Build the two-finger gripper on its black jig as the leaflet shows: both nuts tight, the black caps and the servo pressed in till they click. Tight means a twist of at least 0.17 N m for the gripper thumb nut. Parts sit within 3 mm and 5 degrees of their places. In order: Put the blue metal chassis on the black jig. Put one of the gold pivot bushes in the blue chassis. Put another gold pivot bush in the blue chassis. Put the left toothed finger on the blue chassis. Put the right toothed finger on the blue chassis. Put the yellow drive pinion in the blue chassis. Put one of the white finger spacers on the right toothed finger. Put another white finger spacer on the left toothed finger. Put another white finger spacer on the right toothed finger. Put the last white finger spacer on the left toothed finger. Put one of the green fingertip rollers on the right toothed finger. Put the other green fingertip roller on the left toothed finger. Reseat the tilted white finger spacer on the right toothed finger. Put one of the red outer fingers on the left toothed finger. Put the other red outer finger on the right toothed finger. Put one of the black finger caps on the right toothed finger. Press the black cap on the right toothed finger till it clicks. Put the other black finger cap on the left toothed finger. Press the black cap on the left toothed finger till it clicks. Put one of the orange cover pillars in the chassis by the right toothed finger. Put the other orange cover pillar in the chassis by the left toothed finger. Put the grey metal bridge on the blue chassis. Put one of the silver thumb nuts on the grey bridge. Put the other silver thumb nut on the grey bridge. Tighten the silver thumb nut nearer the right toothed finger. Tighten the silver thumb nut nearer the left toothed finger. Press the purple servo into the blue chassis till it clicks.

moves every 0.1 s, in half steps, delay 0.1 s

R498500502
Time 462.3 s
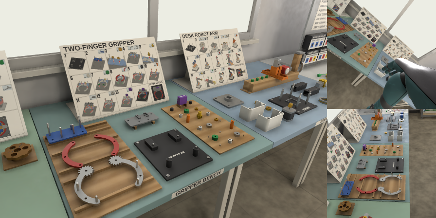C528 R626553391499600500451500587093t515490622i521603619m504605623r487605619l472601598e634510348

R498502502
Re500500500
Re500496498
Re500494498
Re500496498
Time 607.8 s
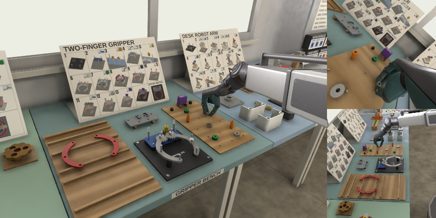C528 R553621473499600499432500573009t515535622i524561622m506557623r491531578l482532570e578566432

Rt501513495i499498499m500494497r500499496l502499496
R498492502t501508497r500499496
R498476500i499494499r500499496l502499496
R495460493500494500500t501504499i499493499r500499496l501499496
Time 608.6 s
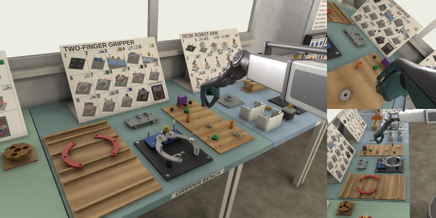C528 R548608464499600500423500564002t515540621i524562623m506551620r492529570l484530560e575555426

R447478422500476500500r500499496
R445486421498476500500i499493499r500500496l500501498
R447492420498478500500t502507498
R445492419498478500500
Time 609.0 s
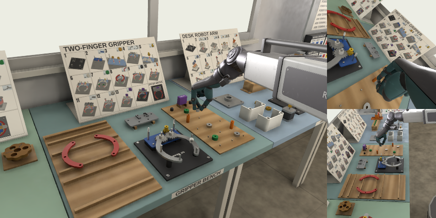C528 R536604447500600500413500549000t515541621i524563623m506550620r492528566l483531557e567551413

R445492419498476502500i498491498m500499500r500501497
R445490421498476502500i499494499
R445492421498478500500t502506498i499496499m500501501
R445492419498478500500t502504499i499497499m500502501l501500501
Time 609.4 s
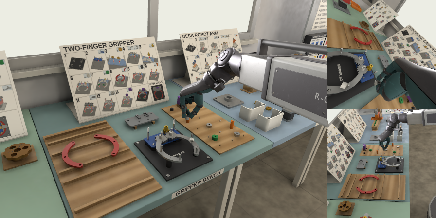C528 R524602428500600500406500533001t515540621i524561623m506549621r492529564l483531557e559549400

R447490420498476500500t502503499i499498499m500502501r499501500l501500503
R447492420498476500500t501502500m500502501r499501503l500500505
R445494421498478502500i500498500m500502501r499500504l500500506
R450498426498480502500t500502500r500500504l500500506
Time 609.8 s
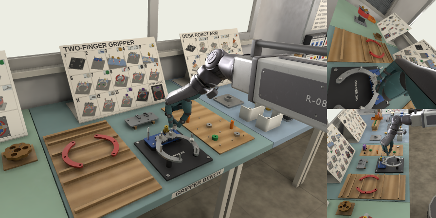C528 R512600410500600500401500516003t515539622i523562623m506552622r492530568l483531560e550547387

R455506433498480500500t500501500r500500503l500500505
R467516452498484500500i500499500m500501501r500501503l500501505
R482526474498490502500r500501502
R492524489498494502500m500501500r500501502l500501503
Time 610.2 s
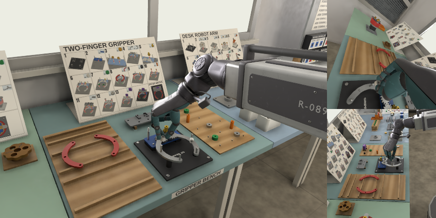C528 R505603399500600499400500504004t515538623i524562623m506553623r492530573l482532565e544550381

R498512498
R500504502500500500500r500500501l501500502
hold
Rt501501499r500500501l500500502
hold
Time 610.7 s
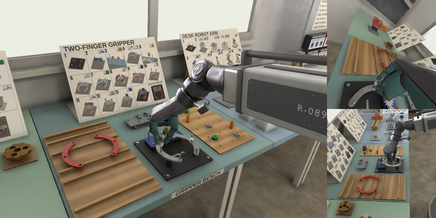C528 R504605398500600499400500503005t515538623i524562623m506553622r492531576l482532567e544551380

hold
Rt501502499
Rt501505498i499497499m500498499r500499498l501500499
Rr500499496l501500498
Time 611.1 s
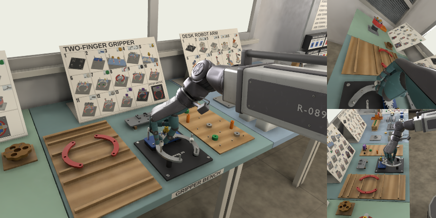C528 R504605398500600499400500503005t515538622i524562623m506553622r492531576l482532568e544551380

Rt501504499i499496499l501500497
R501500504r500499496l501500497
R501500506498500502500r500499496
R501502506499500504500l501500498
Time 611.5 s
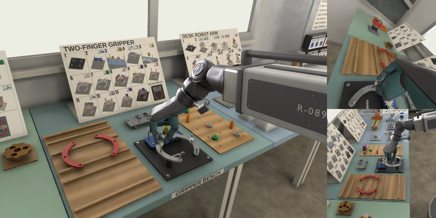C528 R504605398499600499400499503003t515539622i523562623m506552622r492530572l483531565e544551381

R503504504500500502500r500500497
R501506504
R500506502
R500508502
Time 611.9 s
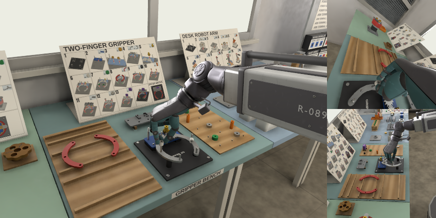C528 R504606399498600499400498504003t515539622i523562623m506552622r492530570l483531563e545552381

R500508502
R500510502
R500510500
R500510500
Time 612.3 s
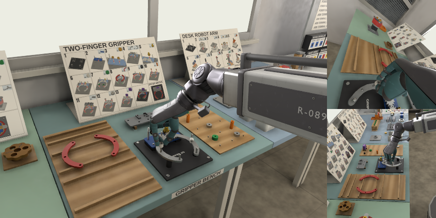C528 R504608399498600499400498503003t515539622i523562623m506552622r492530570l483531563e545554381

R500508502
R500508502r499500498l501500500
R500510502t500504499
R500510502
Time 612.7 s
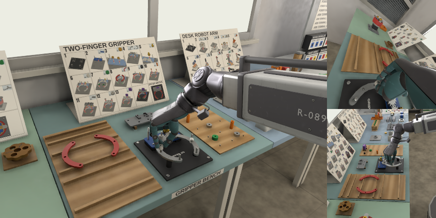C528 R504610399498600499400498503003t515539622i523562623m506552622r492530570l483531562e545556381

R500508502t501505498i500495499m500499500r500500498l501500500
R500506502
Rr500500498l501500499
Rr500500498
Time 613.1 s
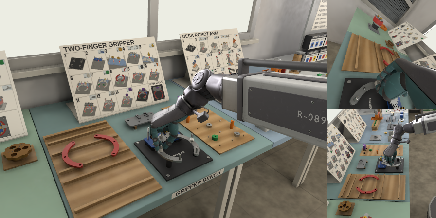C528 R504612399498600499400498503002t515539621i524562623m506551622r492529569l483531562e545557382

hold
hold
R500502500t501502500i499498500
R500504500t500500501i499500500r500500501l500500501
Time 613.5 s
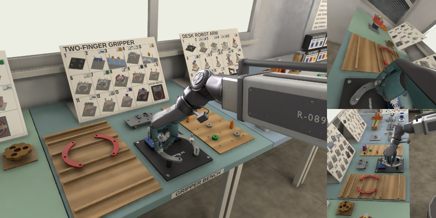C528 R504612399498600499400498503002t515539621i524562623m506551622r492529568l483531561e545557381

R500504502t500499500i500501500m500501500l500500501
R500504502l500500501
Rt500499499i501501500m500502500r500500499l500500499
R500502502t500499500i500502500m500502500r500500499l500500499
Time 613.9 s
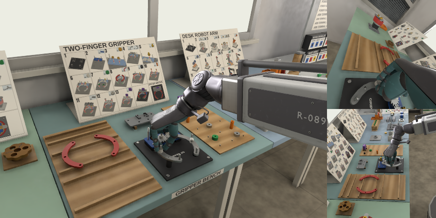C528 R504612399498600499400498504004t514538622i524563623m506552622r492529569l482531561e545557382

Rt500495500i500505500m500506500r499500500l501500500
R502496502t500491500i500510500m500513501r499500503l500500502
R502478502500496500500t501488500i500512500m500516501
R507462505500492500500i500508499r500501503l500500506
